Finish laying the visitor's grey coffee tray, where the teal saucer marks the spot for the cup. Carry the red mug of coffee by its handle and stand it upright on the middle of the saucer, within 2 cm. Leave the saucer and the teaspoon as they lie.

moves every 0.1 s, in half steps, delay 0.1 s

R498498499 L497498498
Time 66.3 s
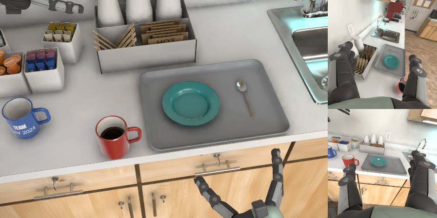C552 R533659338485508599596478516126t500425645i523574647m500574647r477574647e484675226 L444624435589529536539495408126t500576645i523426647m500426647r477426647e327652420

R495502504t500503500i500496500m500496500r500496500
R489508512502500501500t500507500i500493500m500493500r500493500
R481522526503498502500t500510500i500490500m500490500r500490500
R470536542504496505500t500510500i500490500m500490500r500490500
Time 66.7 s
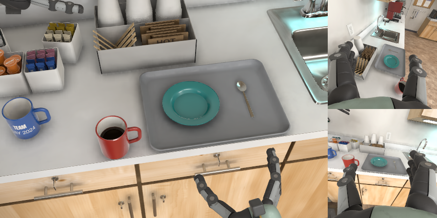C552 R531660340485507599596478516121t500430646i523568647m500568647r477568647e484676226 L444624435589529536539495408126t500576645i523426647m500426647r477426647e327652420

R461544558501494506500t500509499i500490499m500490499r500490499
R451550568498492506500t500507499i500490499m500490499r500490499
R445548574495488506500t500506500i500489500m500489500r500489500
R439546574491484506500t500506500i500489500m500489500r500489500 L498498499
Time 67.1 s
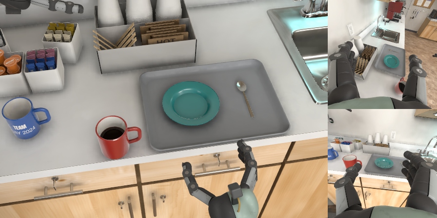C552 R522671353479506598596483522097t500440645i523555646m500555646r477555646e483681232 L444624435589529536539495408126t500576645i523426647m500426647r477426647e327652420

R436534572486480502500t500508500i500489500m500489500r500489500
R427524573482476502500t500509500i500489500m500489500r500489500
R428524569477472501500t500509500i500495500m500495500r500495500
R432536564474468499500t500509500i500495500m500495500r500495500
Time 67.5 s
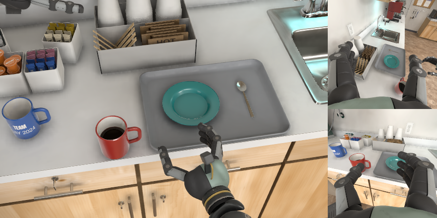C552 R507678370463515592592489539077t500447645i523542646m500542646r477542646e490682242 L444624435589529536539495408126t500576645i523426647m500426647r477426647e327652420

R440548556472464497500t500510500i500496500m500496500r500496500
R455558546472466495500t500505500i500499500m500499500r500499500
R465558534475470494500t500507500i500495500m500495500r500495500e558464576
R475548524484478496500t500500499i500499500m500499500r500499500e544466552
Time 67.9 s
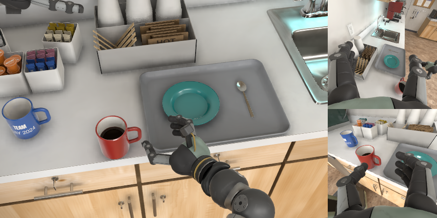C552 R495690381442534574578497562065t500456645i523539647m500539647r477539647e504677260 L444624435589529536539495408126t500576645i523426647m500426647r477426647e327652420

R482536514490488497500t500503499e528476533
R490524507t500504500i500498500m500498500r500498500e514486515
R494512501t500514498i500493499m500493499r500493499e505494504
R497502500t500501500i500501500m500501500r500501500
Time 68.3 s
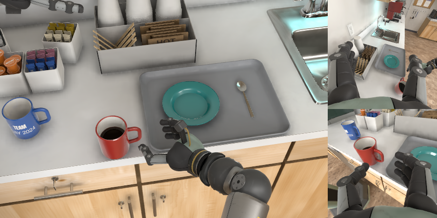C552 R492698384437539567573500568059t500459645i523536647m500536647r477536647e511672267 L444624435589529536539495408126t500576645i523426647m500426647r477426647e327652420

Rt500499500
hold
hold
hold
hold
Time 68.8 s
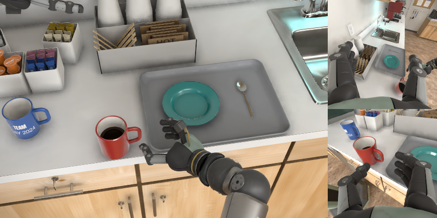C552 R492698385437539567573500568059t500461645i523538647m500538647r477538647e511672267 L444624435589529536539494408126t500576645i523426647m500426647r477426647e327652420

R496496495
hold
hold
R498500499
R496502502t500504500i500496500m500496500r500496500
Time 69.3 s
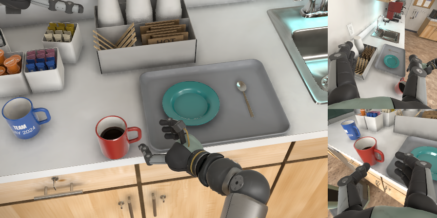C552 R491698384437539567573500568059t500461645i523538647m500538647r477538647e511672266 L444624435589529536539495408126t500576645i523426647m500426647r477426647e327652420

R494506505t500507500i500493500m500493500r500493500
R489514509t500510500i500490500m500490500r500490500
R482520514t500512500i500489500m500489500r500489500
R480522518500502500500t500505500i500496500m500496500r500496500
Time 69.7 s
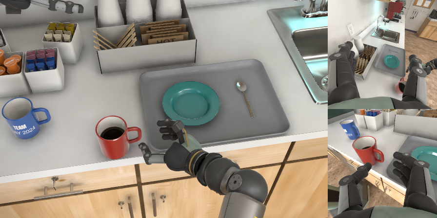C552 R490700386437539567573500568048t500466645i523532647m500532647r477532647e510673268 L444624435589529536539495408126t500576645i523426647m500426647r477426647e327652420

R480520518t500508498i500496499m500496499r500496499
R479518519t500501500i500499500m500499500r500499500
R478516521501502498500t500504500i500495500m500495500r500495500
R478512521t500503501
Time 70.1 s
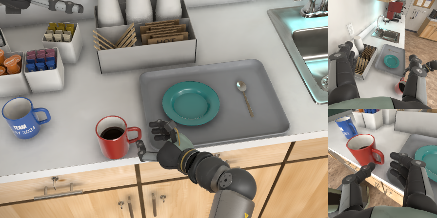C552 R486705390438539568574500568034t500474644i523526646m500526646r477526646e508675271 L444624435589529536539495408126t500576645i523426647m500426647r477426647e327652420

R479508519t500504500i500498500m500498500r500498500
R484502516t500515495i500493498m500493498r500493498
R487502511t500501500i500500501m500500501r500500501
R491502506t500507498i500496499m500496499r500496499
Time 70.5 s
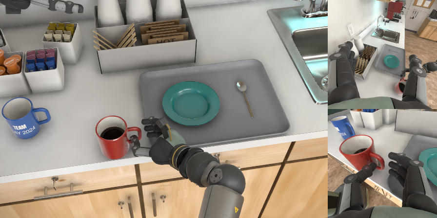C552 R482707394438539568574500567025t500479644i523521646m500521646r477521646e506678274 L444624435589529536539495408126t500576645i523426647m500426647r477426647e327652420

R495500504t500494502i500502501m500502501r500502501
R496498502i500501500m500501500r500501500
Rt500495502
hold
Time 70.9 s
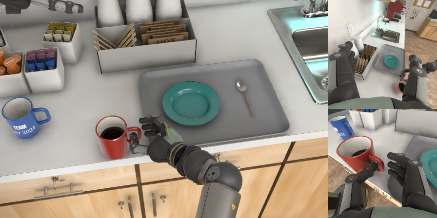C552 R481707396438539568574500567023t500480644i523520646m500520646r477520646e505678275 L444624435589529536539495408126t500576645i523426647m500426647r477426647e327652420

Rt500500501i500499500m500499500r500499500
Rt500505500i500496500m500496500r500496500
hold
Rt500505500i500496500m500496500r500496500
Rt500505500i500496500m500496500r500496500
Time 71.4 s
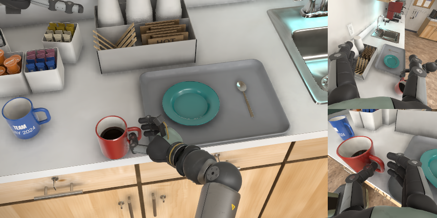C552 R480707396438539568574500567020t500481645i523518646m500518646r477518646e505678275 L444624435589529536539495408126t500576645i523426647m500426647r477426647e327652420

Rt500505500i500496500m500496500r500496500
Rt500505500i500496500m500496500r500496500
Rt500505500i500496500m500496500r500496500
Rt500501500i500496500m500496500r500496500
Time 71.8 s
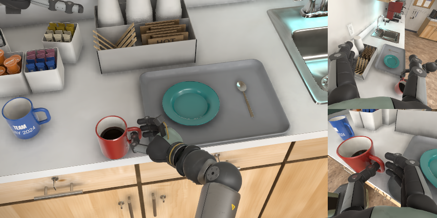C552 R480707396438539568574500567011t500486645i523514646m500514646r477514646e505678275 L444624435589529536539494408126t500576645i523426647m500426647r477426647e327652420

Rt500499500i500496500m500496500r500496500
Ri500495500m500501500r500495500
Ri500495500m500501500r500495500
Ri500495500r500499500
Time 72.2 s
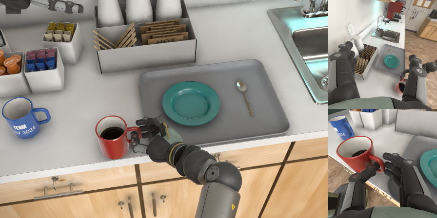C552 R481707396438539568574500567009t500485645i523509646m500512647r477510647e505678275 L444624435589529536539495408126t500576645i523426647m500426647r477426647e327652420

Rt500507497i500498499m500497499r500497499
Rt500519491i500494496m500490496r500492496
Rt500528484i500489493m500485493r500486493
Rt500529483i500488494m500484493r500483492
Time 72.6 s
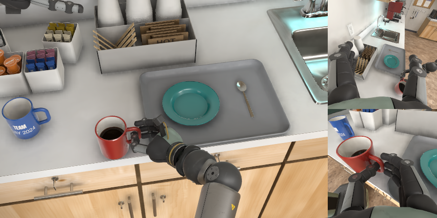C552 R480707396438539568574500567006t500487645i523504645m500511646r477509647e505678275 L444624435589529536539494408126t500576645i523426647m500426647r477426647e327652420

Ri500490496r500483492
Ri500491496
hold
hold
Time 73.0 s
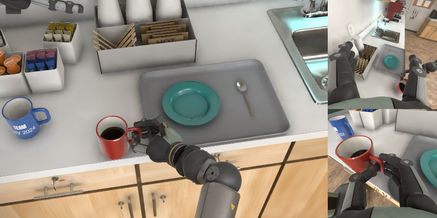C552 R480707396438539568574500567004t500489644i523502644m500510646r477509646e505678275 L444624435589529536539494408126t500576645i523426647m500426647r477426647e327652420

hold
hold
R501496496
hold
hold
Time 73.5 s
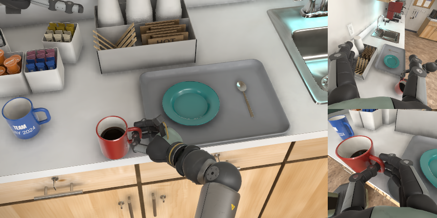C552 R481707396439540568574499567004t500489644i523502644m500510646r477509646e505678275 L444624435589529536539494408126t500576645i523426647m500426647r477426647e327652420

R500498497
hold
R500496497
R500492497500500503500
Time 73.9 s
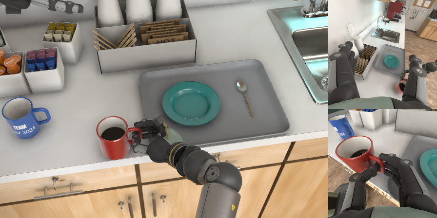C552 R481707396439540568574499567004t500489644i523502644m500510646r477509646e505678275 L444624435589529536539494408126t500576645i523426647m500426647r477426647e327652420

R500484497499500504500
R498474499499500504500t500526485i500492496m500484493r500482491
R498466499499500504500
R500466497500500507500
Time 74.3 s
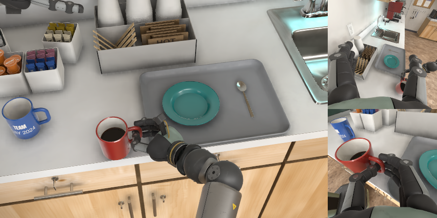C552 R481705396438539568574501567004t500489644i523501644m500510646r477510647e506678275 L444624435589529536539494408126t500576645i523426647m500426647r477426647e327652420

R500470497
R500482497i500494497r500480491
hold
hold
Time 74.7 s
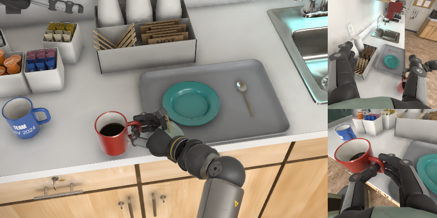C552 R481700396437538568574502567004t500489644i523501644m500510646r477510646e506677275 L444624435589529536539495408126t500576645i523426647m500426647r477426647e327652420

hold
hold
hold
R498498499
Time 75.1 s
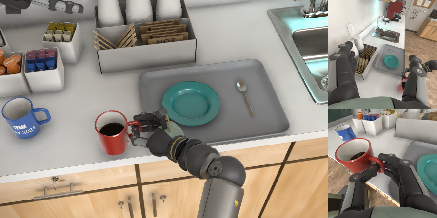C552 R481699396437537568574502567004t500489644i523501644m500510646r477510646e506677275 L444624435589529536539494408126t500576645i523426647m500426647r477426647e327652420

R497498498499500504500
hold
hold
hold
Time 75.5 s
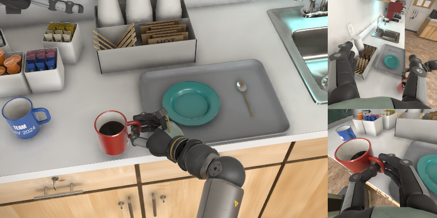C552 R480700396437537568574503567004t500489644i523501644m500510646r477510646e506677275 L444624435589529536539494408126t500576645i523426647m500426647r477426647e327652420

R503488500
R508478503
R519468508500502500500
R531466515500506500500
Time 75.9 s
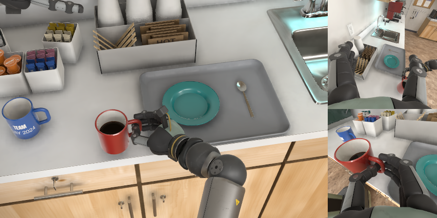C552 R481698396437537568574503567004t500489644i523501644m500510646r477510646e507676276 L444624435589529536539495408126t500576645i523426647m500426647r477426647e327652420

R550472526499510502500
R563482536499512502500
R573488543500514500500
R574494544500514500500m500483492r500480490
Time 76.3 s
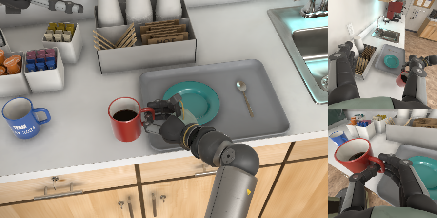C552 R492693402442538572578503562004t500489644i523501644m500510646r477510646e510673281 L444624435589529536539495408126t500576645i523426647m500426647r477426647e327652420

R573496543498514499500
R573494543498516499500
R574492544500516500500
R571494541500514500500
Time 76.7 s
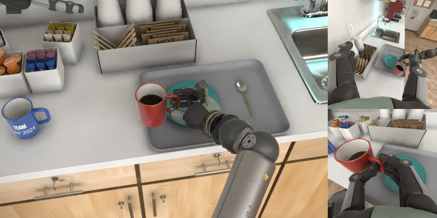C552 R509693413450539577585502553004t500489644i523501644m500510646r477510646e513668290 L444624435589529536539495408126t500576645i523426647m500426647r477426647e327652420

R571496541500514500500
R570496543499516502500
R564504538499514502500
R554514531500512500500
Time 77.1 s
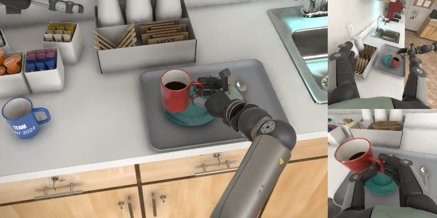C552 R525693423459540582590501544004t500489644i523501644m500510646r477510646e515661300 L444624435589529536539495408126t500576645i523426647m500426647r477426647e327652420

R533528516500510500500
R513534502500506500500 L498498496
R504532495
R501522496
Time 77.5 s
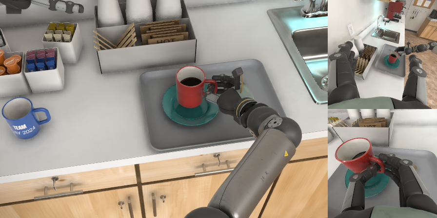C552 R533700427465541584592500538004t500489644i523501644m500510646r477510646e514658307 L444624436589529536539494408126t500576645i523426647m500426647r477426647e327652420

R500514497t500525486i500495497
R500508497
R500504497
R498500496
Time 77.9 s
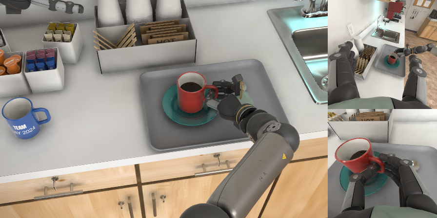C552 R534704427465541584593500538004t500489644i523501644m500510646r477509646e514657309 L444624435589529536539495408126t500576645i523426647m500426647r477426647e326652420

hold
R498496496
hold
hold
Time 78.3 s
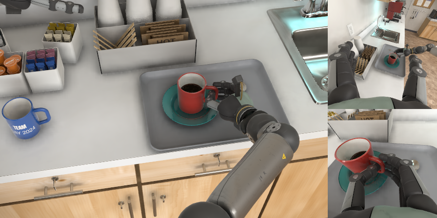C552 R534705427465541584593500538004t500489644i523501644m500510646r477509646e513657309 L444624435589529536539494408126t500576645i523426647m500426647r477426647e326652420

hold
R496494495
R495494494
R493494493
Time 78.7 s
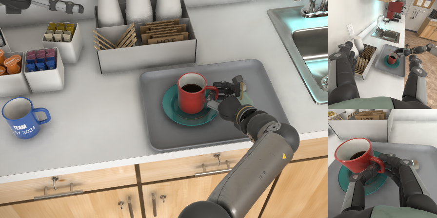C552 R534705427465541584593500538004t500489644i523501644m500510646r477509646e514657309 L444624435589529536539494408126t500576645i523426647m500426647r477426647e327652420

R491494491
R491496491
R492498494i500494497m500482491r500479490
R494500495
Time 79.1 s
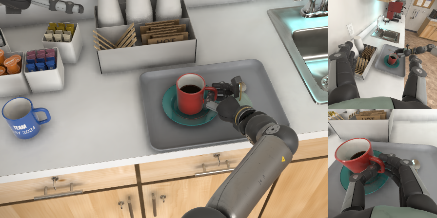C552 R533705427465541584593500538004t500489644i523501644m500510646r477509646e513659307 L444624435589529536539494408126t500576645i523426647m500426647r477426647e326652420

hold
R495500496
hold
hold
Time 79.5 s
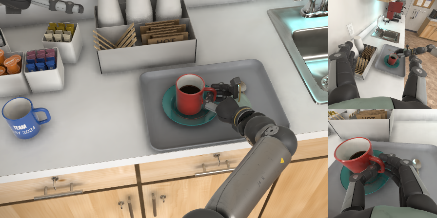C552 R533705426465541585593500538004t500489644i523501644m500510646r477509646e513659307 L444624435589529536539495408126t500576645i523426647m500426647r477426647e327652420

hold
R498498496500500500500t500513494i500497498m500491496r500490495
Rt500501500i500499500m500499500r500500501
R498498496t500499500i500501500m500501500r500501500
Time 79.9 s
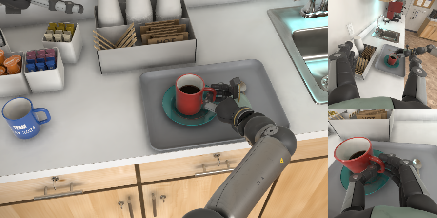C552 R533706426465541585593500538004t500489644i523501644m500510646r477509646e513659307 L444624435589529536539494408126t500576645i523426647m500426647r477426647e327652420

hold
Rt500500499i500501499m500501499r500501499
Rt500500499i500501500
Rt500496499i500506500m500505500r500505500
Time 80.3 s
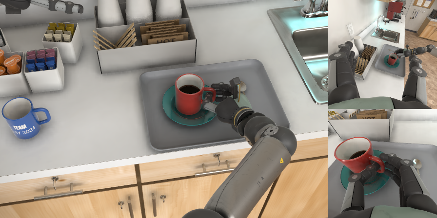C552 R533705426465541585593500538008t500486645i523503644m500512646r477511646e513659307 L444624435589529536539494408126t500576645i523426647m500426647r477426647e327652420

Rt500494500i500513501r500507500
Rt500494501i500512502r500505501
Rt500497501
R499498494t500496500i500507501m500503500r500504500
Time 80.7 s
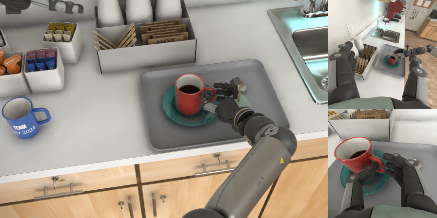C552 R533706426465541585593500538017t500482644i523513645m500516646r477516646e513659307 L444624435589529536539494408126t500576645i523426647m500426647r477426647e327652420

R501498488t500497500i500506501m500504500r500504500
R506498475t500497500r500504500
R512496462t500495500i500506500m500506500r500506500
R519484450t500492500i500508500m500508500r500508500
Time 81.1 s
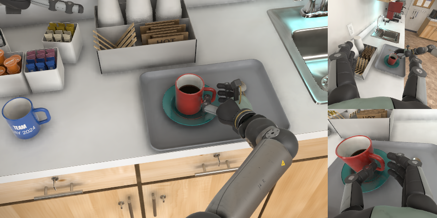C552 R533706424465541584593500538024t500478645i523520646m500520646r477520647e514660305 L444624435589529536539494408126t500576645i523426647m500426647r477426647e327652420

R520466441t500489500i500511500m500511500r500510500
R522450439t500488500i500512500m500512500r500511500
R518438444t500488500i500512500m500512500r500512500
R514438453t500487500i500512500m500512500r500512500
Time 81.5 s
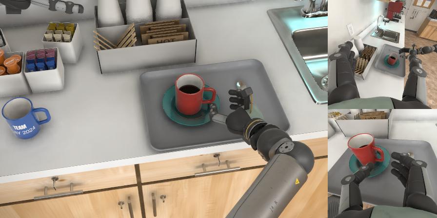C552 R538699413466541585593500538044t500469645i523531647m500531646r477530647e517661294 L444624435589529536539495408126t500576645i523426647m500426647r477426647e327652420

R512442462t500487500i500512500m500512500r500512500
R509454470t500489500i500510500m500510500r500510500
R505470479
R501484488e507488493
